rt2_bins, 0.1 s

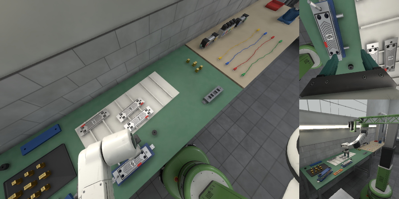R 535 223 964, 0 0 -100, 100 2 0, 70. Base. Head -37 66. Camera 490 159 1490, 33 -25 -91, -60 -80 0

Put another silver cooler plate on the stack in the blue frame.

0 145 114 123 128 128 128 64 128 128 128 128 128
